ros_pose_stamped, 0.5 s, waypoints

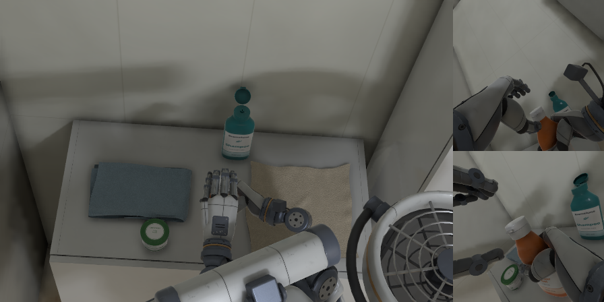R 394 -236 127, 48 81 -33, 88 -45 18, 13, tips 16 22 124, 21 51 125, 4 49 123, -12 53 121, -28 53 110. L 341 -244 239, 59 -64 -50, -34 36 -87, 70, tips 15 -4 124, 21 -89 126, 4 -90 125, -12 -90 122, -28 -91 108. Camera -162 386 1625, 35 -42 -83, -69 -72 8
right_pose: {position: {x: 0.3938, y: -0.2364, z: 0.1267}, orientation: {x: -0.669, y: -0.467, z: -0.527, w: 0.237}}
right_gripper: {position: 0.0131}
right_thumb: {thumb_x: 0.0157, thumb_y: 0.0222, thumb_z: 0.1235}
right_index: {index_x: 0.0210, index_y: 0.0512, index_z: 0.1248}
right_middle: {middle_x: 0.0043, middle_y: 0.0494, middle_z: 0.1228}
right_ring: {ring_x: -0.0119, ring_y: 0.0526, ring_z: 0.1208}
right_little: {little_x: -0.0283, little_y: 0.0534, little_z: 0.1096}
left_pose: {position: {x: 0.3414, y: -0.2442, z: 0.2390}, orientation: {x: -0.320, y: 0.804, z: -0.468, w: 0.182}}
left_gripper: {position: 0.0703}
left_thumb: {thumb_x: 0.0148, thumb_y: -0.0041, thumb_z: 0.1243}
left_index: {index_x: 0.0210, index_y: -0.0891, index_z: 0.1257}
left_middle: {middle_x: 0.0042, middle_y: -0.0896, middle_z: 0.1253}
left_ring: {ring_x: -0.0123, ring_y: -0.0900, ring_z: 0.1215}
left_little: {little_x: -0.0280, little_y: -0.0914, little_z: 0.1085}

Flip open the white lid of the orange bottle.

right_pose: {position: {x: 0.3934, y: -0.2362, z: 0.1274}, orientation: {x: -0.667, y: -0.469, z: -0.526, w: 0.242}}
right_gripper: {position: 0.0000}
right_thumb: {thumb_x: 0.0166, thumb_y: 0.0559, thumb_z: 0.1126}
right_index: {index_x: 0.0190, index_y: 0.0332, index_z: 0.1157}
right_middle: {middle_x: 0.0043, middle_y: 0.0454, middle_z: 0.1208}
right_ring: {ring_x: -0.0121, ring_y: 0.0487, ring_z: 0.1195}
right_little: {little_x: -0.0254, little_y: 0.0493, little_z: 0.1077}
left_pose: {position: {x: 0.3452, y: -0.2558, z: 0.2386}, orientation: {x: -0.316, y: 0.805, z: -0.468, w: 0.180}}
left_gripper: {position: 0.0697}
left_index: {index_x: 0.0210, index_y: -0.0893, index_z: 0.1256}
left_middle: {middle_x: 0.0041, middle_y: -0.0890, middle_z: 0.1255}
left_ring: {ring_x: -0.0124, ring_y: -0.0898, ring_z: 0.1215}
left_little: {little_x: -0.0280, little_y: -0.0911, little_z: 0.1086}
